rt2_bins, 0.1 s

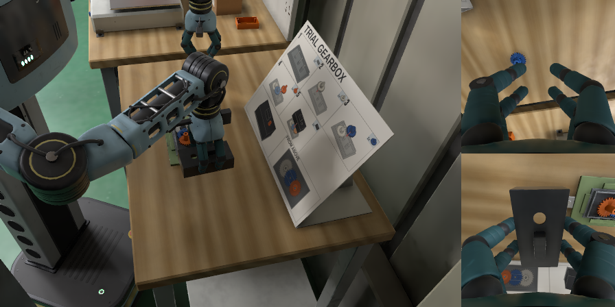R 474 8 922, 1 -1 -100, -58 81 -1, 52, tips 19 -32 130, 19 36 131, -19 36 131, -19 -32 131. L 330 361 942, 0 0 -100, -95 -31 0, 30, tips 19 23 131, 19 -23 131, -19 -22 131, -19 23 131. Base. Camera 690 -567 1589, -18 66 -73, 95 31 4

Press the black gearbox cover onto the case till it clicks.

0 122 135 128 129 129 152 171 128 128 128 128 128 128 128 128 128 128 128 128 128 128 128 128 128 128 187 128 128 128 128 128 128 128 128 128 128 128 128 128 128 128
